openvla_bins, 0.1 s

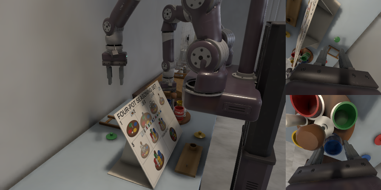R 146 37 1274, 0 93 37, -98 7 -20, 64. L -114 -58 884, 0 93 37, -100 -2 4, 38. Base. Camera 582, 1 -93 -37

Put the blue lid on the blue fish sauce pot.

128 120 125 128 128 128 175 126 136 133 128 128 128 103 128 128 128
